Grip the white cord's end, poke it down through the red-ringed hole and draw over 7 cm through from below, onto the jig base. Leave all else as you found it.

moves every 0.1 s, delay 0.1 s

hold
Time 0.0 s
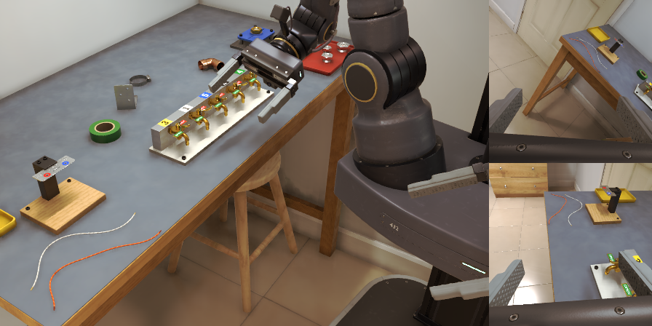C535 R494619463435541435425485565110e539521477 L548604361410542514495459591110e650522372

L501500500
hold
R501499500
Re505499502
L500499500
hold
Re505500503
hold
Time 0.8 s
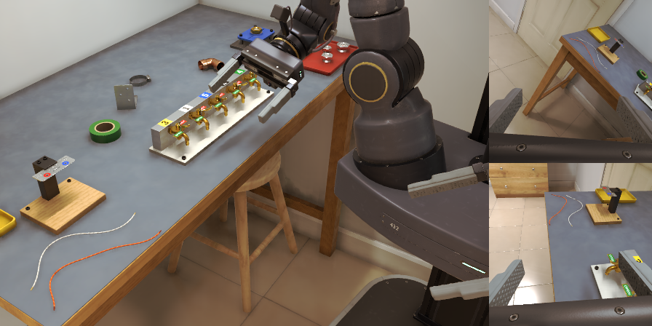C535 R494619462436540435425485565110e540521478 L548604361410542514495459591110e650522372

Re506500504
hold
Re506500504
Re508500505
Re509500506
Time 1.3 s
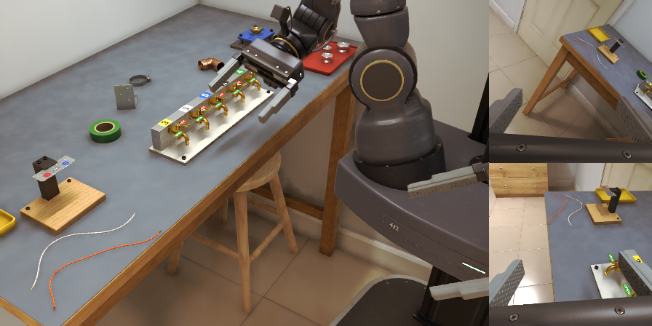C535 R494619463435540435425485565110e543521480 L548604361410542514495459591110e650522372

Re510500506
Re512500508
Re516501510
Re520502513
Re525504516
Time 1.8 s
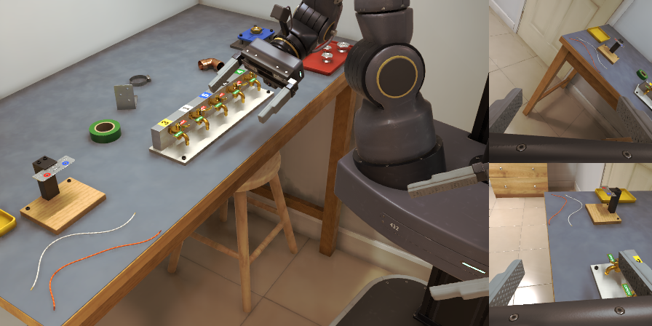C535 R494619463435540435425485565110e549521484 L548604361410542514495459591110e650522372

Re529506519
Re533509523
Re535511525
Re535515525
Re534517524
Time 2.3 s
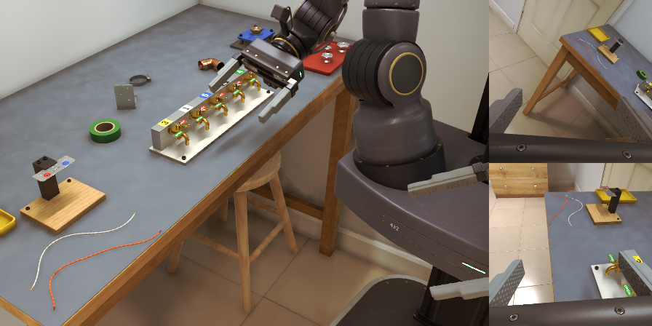C535 R494619462435540435426485565110e565525495 L548604361410542514495459591110e650522372

Re532519523
Re529520522
Re527522521
R500500500501500500460e524522519
R494500495502501500460e512518517
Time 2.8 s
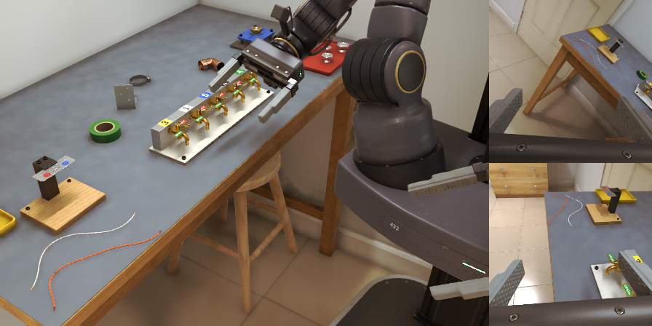C535 R494619463435540435426485565110e582536508 L548604361410542514495459591110e650522372

R486500488504501500460e497512516
R479501483506502499500e484511520
R475501479507503499500 L500500500
R474500477507503500460
R476501478507503499460
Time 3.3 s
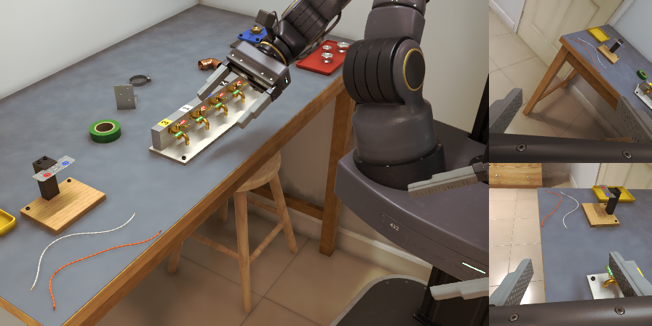C535 R485619456434546441427481566081e578545520 L548604361410542514495459591110e650522372

R478502479507503497460
R479503479508503496500e437530521
R476505476510503494500
R471509471512504491500
R472511470514505488500e428453451
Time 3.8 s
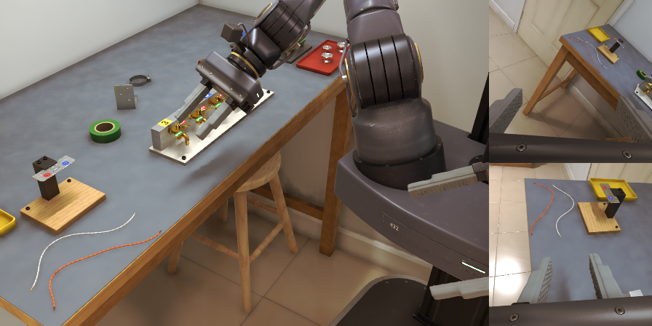C535 R473621443435558451429476566036e548563536 L548604361410542514495459591110e650522372

R478512473513504487500e445454443
R483512476512503486500e459464445
R484512479511503486500e461483456
R485512480510503485500e454509472
R487514481509503485500e447531484
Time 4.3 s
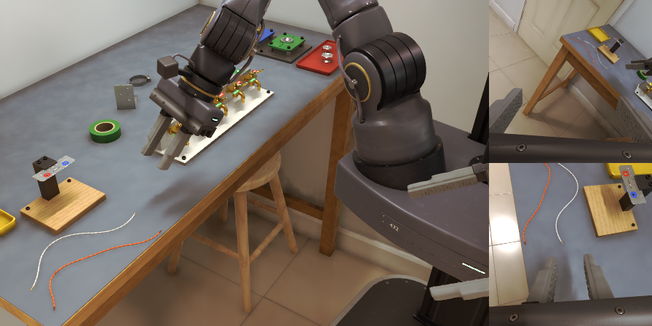C535 R460628429449581472428477566030e518544509 L548604360410542514495459591110e650523372

R486519479510503481500e439546481
R485523478511503478500e441546468
R486525478511502477500
R488522481509502480500
R492516487507502485500
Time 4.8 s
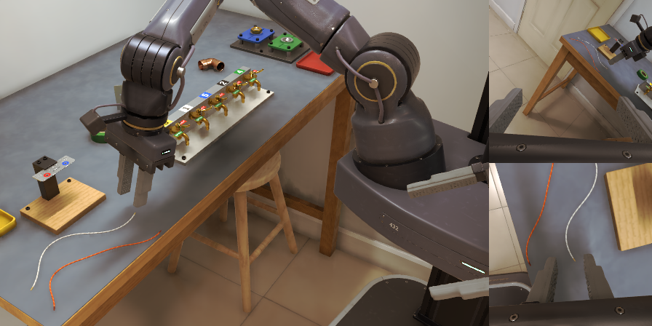C535 R452639418482598492426492566030e489565494 L548604361410542514495459591110e650522372

R495511491505502489500
R497506495503501494500
hold
R500499500500500500500
hold
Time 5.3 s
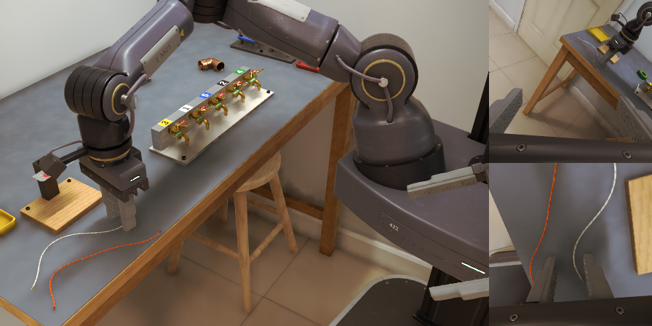C535 R449645413500600500427500568030e481574483 L548604361410542514495459591110e650522372

R501499500500500500482
R501500501500499500500
R501501503500497501500
R501501504499496501500
R501501504499496500500
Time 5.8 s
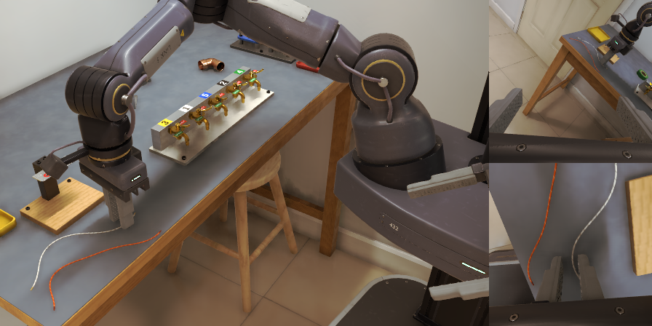C535 R449646414500600500425500566012e481574484 L548604361410542514495459591110e650522372

R501503503500497500500
R501504501
R501504500
R501504500
R501504500
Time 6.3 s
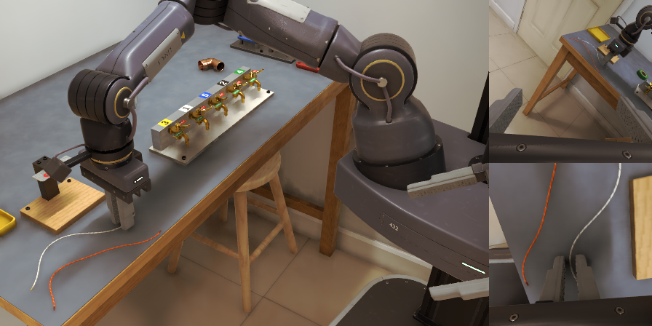C535 R449648415500600500422500563012e481575485 L548604361410542514495459591110e650522372

R501503500
R501503500
R501499500
hold
hold
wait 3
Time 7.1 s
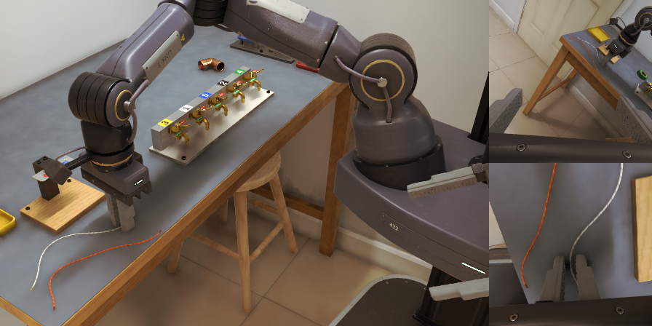C535 R449649415500600500422500563012e481576485 L548604361410542514495459591110e650522372

R501499501500500500497
hold
hold
R501499500
R501499500500500500497
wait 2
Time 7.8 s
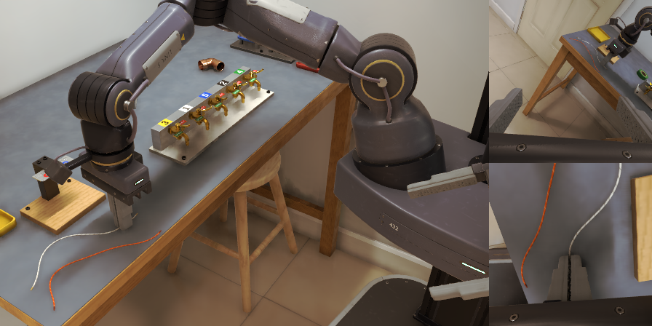C535 R449649415500600500422500563001e481576485 L548604361410542514495459591110e650522372

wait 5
R502498500
hold
hold
hold
R500491501498503505500
R499481501496506510500
R496472501494508515500
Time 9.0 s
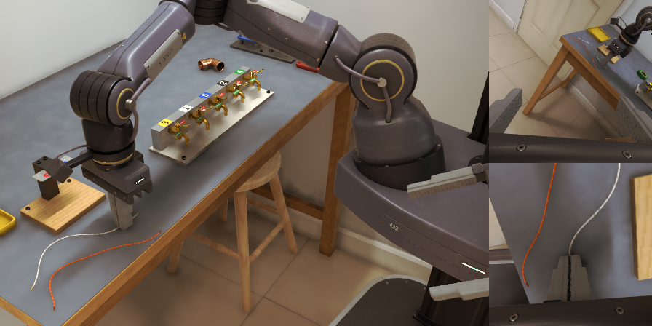C535 R449647415497600499424499564001e482574486 L548604360410542514495459591110e650522372

R494466501492510519500
R492465502491512522500
R490467503490512522500
R487470503490512522500
R486472503491512522500
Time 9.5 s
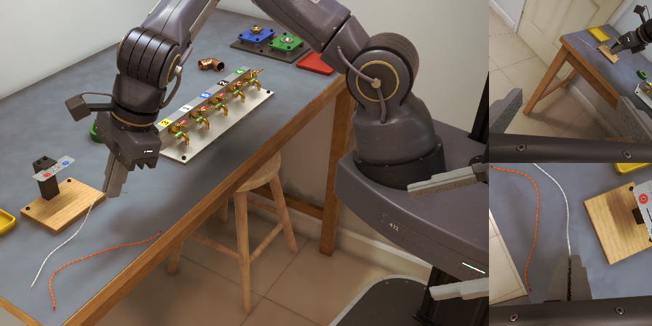C535 R445631416462592488440486579001e493559494 L548604361410542514495459591110e650522372

R485476503491512521500
R484479504491512521500
R483482505491512522500
R482485505491512522500
R481488505491511522500
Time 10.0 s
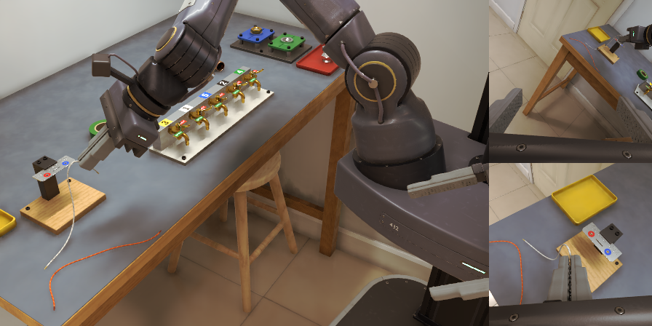C535 R436619418427567487467481593001e499551495 L548604360410542514495459591110e650522372

R480491505490511522500
R480494505490512522500e477526491
R481497505491512522500e475530487
R484499504492511520500e475536488
R487501503493509517500e477543493
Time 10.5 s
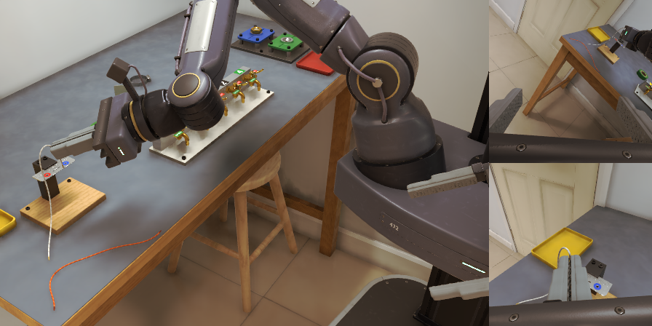C535 R425615420405531497494491599001e489563492 L548604360410542514495459591110e650522372

R490502503494507514500e482540496
R494502503496505509500e489528498
R498500502498503505500e494515498
hold
hold
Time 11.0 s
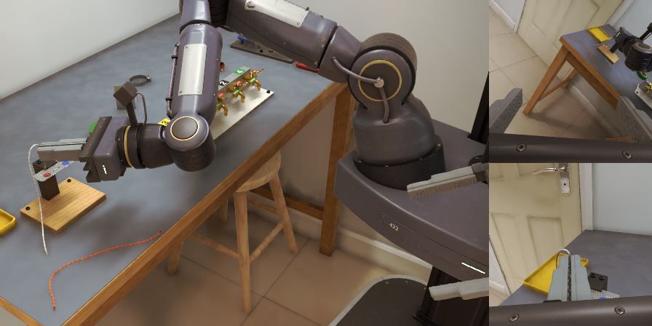C535 R420616421401511506506500600001e481579489 L548604361410542514495459591110e650522372

hold
hold
R501499502
R501500503
R501500504
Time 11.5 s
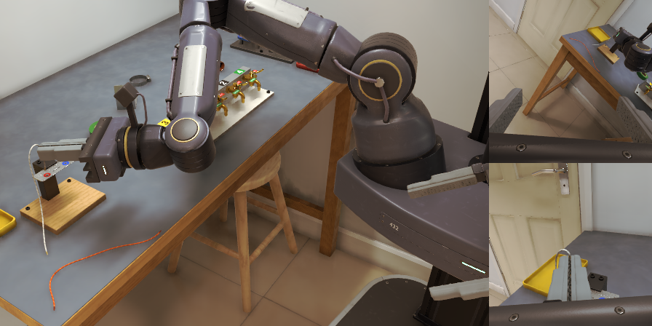C535 R420617422401510507507500600001e481579489 L548604361410542514495459591110e650522372

R500501504
R500500504
R501501503
R501502502
R501503500
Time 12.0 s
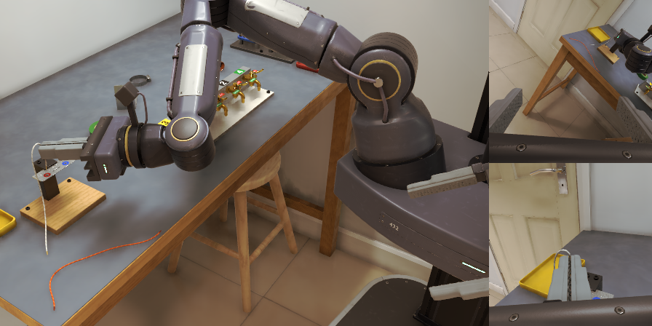C535 R420618423401510506506500600001e482579491 L548604361410542514495459591110e650522372

R501503499
R501503499
R501503499
R501503499
R501504499
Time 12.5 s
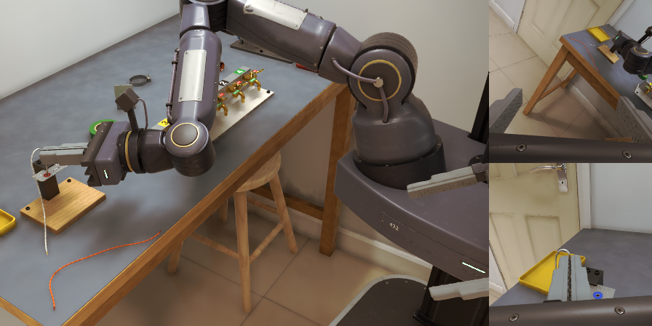C535 R420620423401510506507500600001e481581490 L548604361410542514495459591110e650522372

R500504499e498509500
Re499507502
hold
hold
hold
R502501499
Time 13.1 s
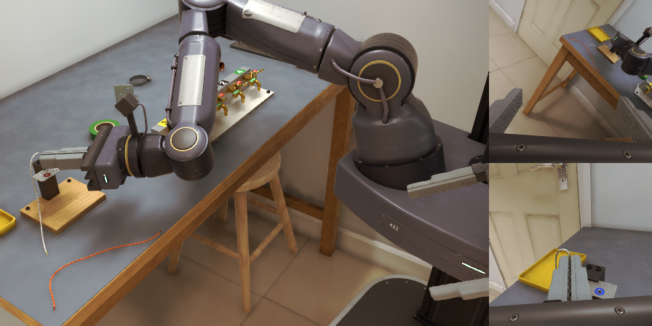C535 R419621423401510506506500600001e481584491 L548604361410542514495459591110e650522372

R502503498
R501505498
R501504498
R501504498
R501504498
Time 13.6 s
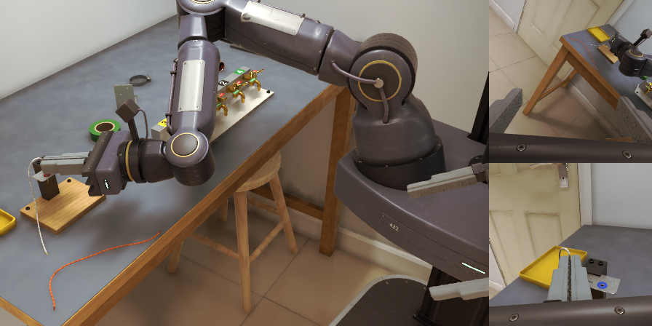C535 R420623422401510506507500600001e480586490 L548604361410542514495459591110e650522372

hold
hold
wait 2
R501499500500500500512
hold
hold
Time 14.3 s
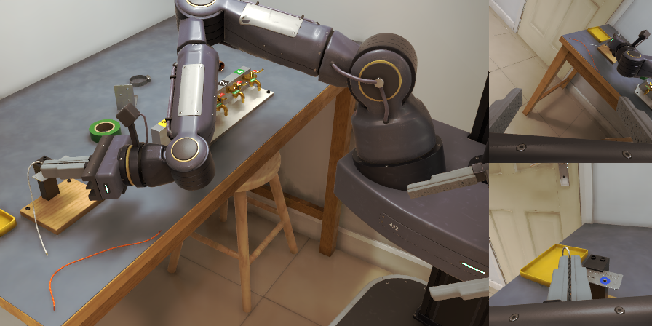C535 R420625421401510506507500600001e479587489 L548604361410542514495459591110e650522372

hold
R502499500
R506499499
R510499497
R513499496
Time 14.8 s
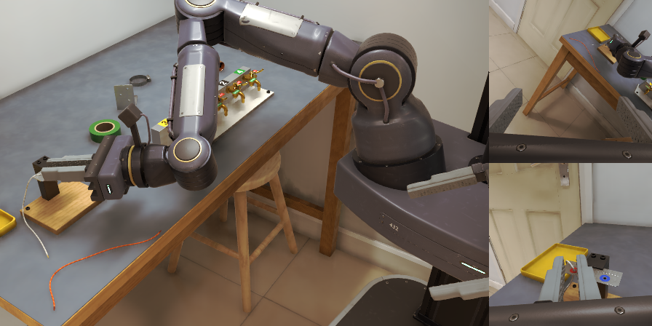C535 R421625421401511506506500600013e479587489 L548604361410542514495459591110e650522372

R514500496500500500511
R512504497
R508508498
R504511499
R501512499e498506496
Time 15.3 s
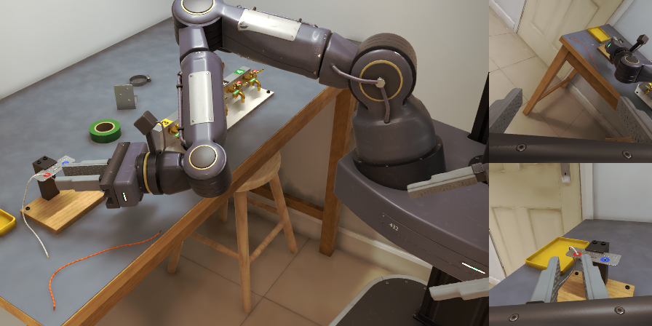C535 R426628419401511506506500600024e478590487 L548604361410542514495459591110e650522372

R501511500 Le499500500
R501508500
hold
hold
hold
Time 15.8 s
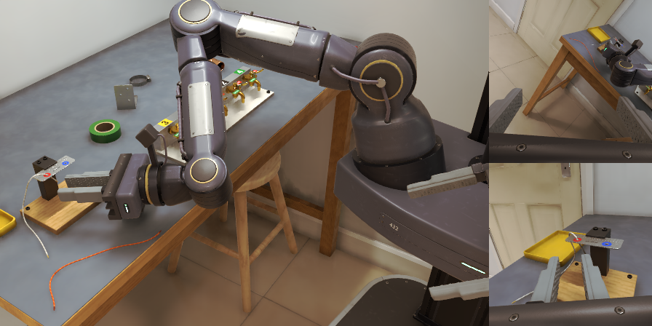C535 R426632419401511506506500600024e477593485 L548604360410542514495459591110e650522372

R500500505500500500496
R499501509
R498501511
R497501510
R495500507
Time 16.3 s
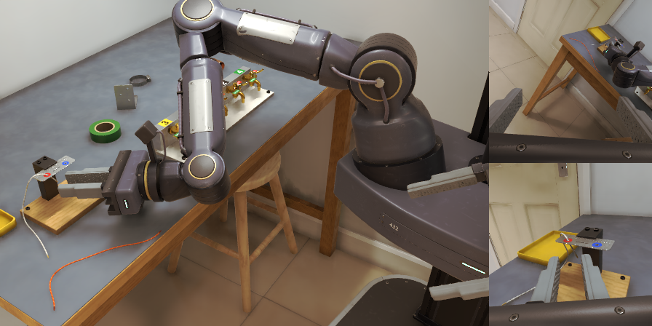C535 R425633422401511506506500600021e478592488 L548604361410542514495459591110e650522372

R492500503500500500495
R492499501
R493499501
R497499500
hold
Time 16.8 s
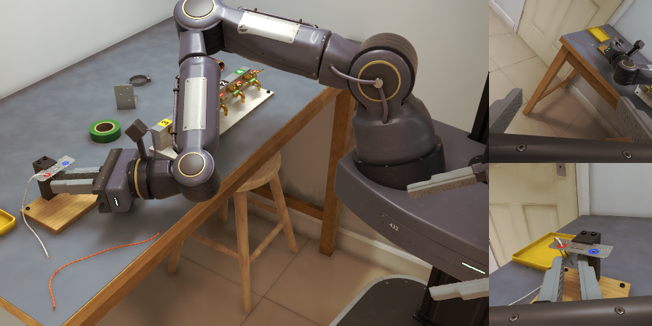C535 R421633424401511506507500600015e479592490 L548604361410542514495459591110e650522372

hold
R501499500500500500496
hold
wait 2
R501499501500500501497
hold
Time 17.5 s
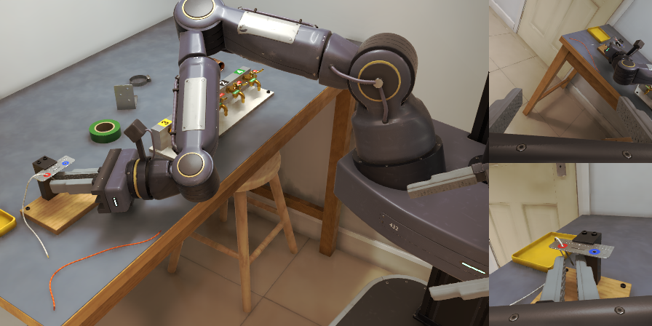C535 R421633424401511506506500600011e479592490 L548604361410542514495459591110e650522372

R501499501500500500497
R501499500
hold
hold
hold
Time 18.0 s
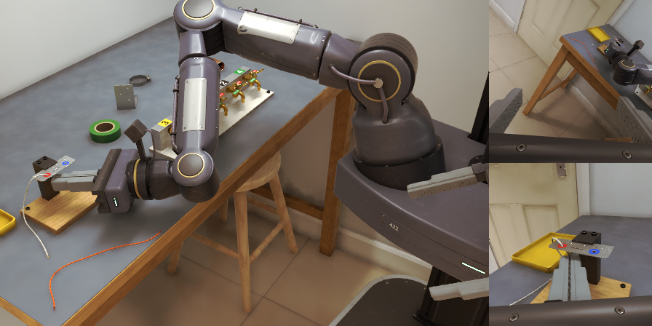C535 R421633424401511506506500600000e479592490 L548604361410542514495459591110e650522372

hold
R504501502500500496500
R507504503500500492500
R509506504499500489500e504491507
R510508504499500486500e505488509
R511507505499500485500
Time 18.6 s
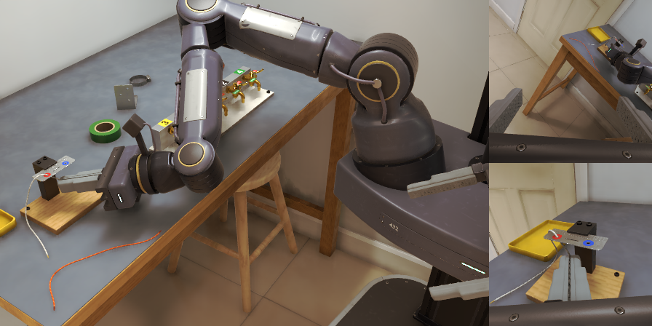C535 R424636425403524506507500600000e480590492 L548604361410542514495459591110e650522372

R511506505499500485500
R510506505499500485500
R510506505499500484500
R510505505499500484500
R510505505498500485500
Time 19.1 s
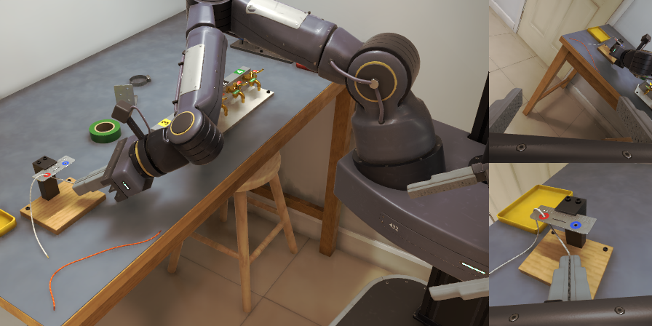C535 R429640428414551506506500600000e483585497 L548604361410542514495459591110e650522372

R510504504498500487500
R509503504499500488500
R508503503500500489500
R506502502500500492500
R504501502500500495500
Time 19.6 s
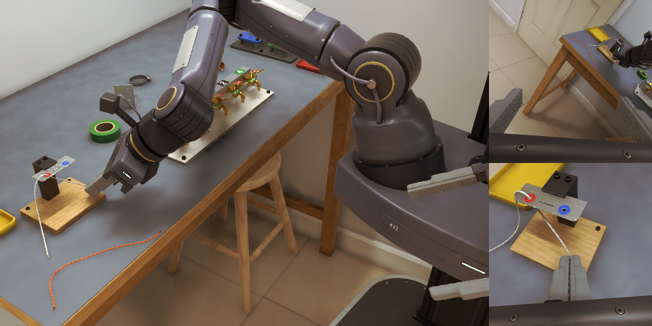C535 R433642430428569505506500600000e486581501 L548604361410542514495459591110e650522372

hold
hold
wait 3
R501499500500500501513
hold
hold
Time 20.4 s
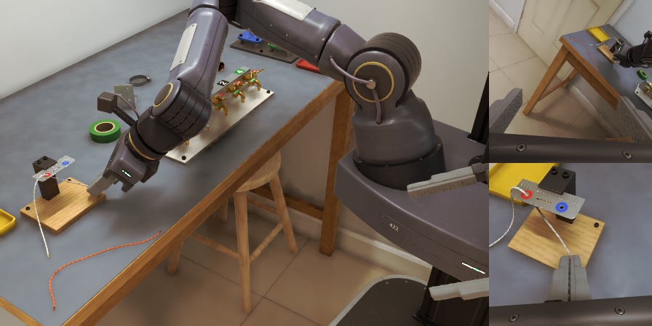C535 R434643430429571505506500600000e487581502 L548604361410542514495459591110e650522372

hold
hold
hold
hold
R504498500
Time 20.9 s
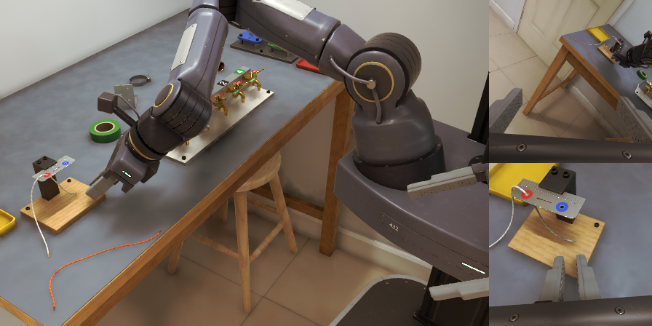C535 R434643430429571505506500600013e486581502 L548604361410542514495459591110e650522372

R509497499e501494499
R518494497
R527490494500500499500
R529483493499500497500
R526476495499500495500
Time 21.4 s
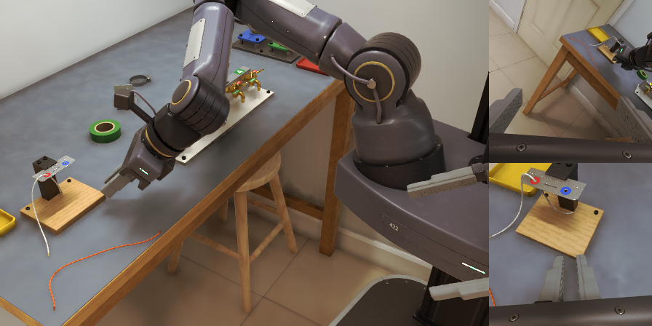C535 R442640428430571504506500600013e487578501 L548604361410542514495459591110e650522372

R521471499500500493500
R517468500500500491536
R515468501499501491500
R514470501499501492500
R513474501500500493500
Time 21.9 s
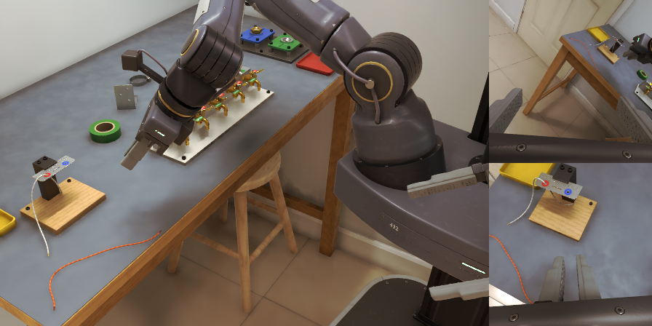C535 R452624428441580504507500600013e492567502 L548604361410542514495459591110e650522372

R511477501500500493500
R507486501
R503493501
R501498500500500500500
R501499500
